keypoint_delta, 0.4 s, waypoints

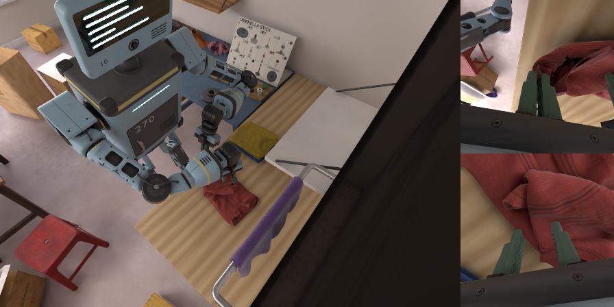R -48 1020 593, -7 100 4, -90 -4 -44, 37. L -160 955 689, -28 92 -29, 79 4 -62, 4. Base. Camera 1854, -3 81 58, 100 4 0

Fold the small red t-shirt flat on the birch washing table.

R500510500500500500500500500 L499500500497501504504501498 B500500500
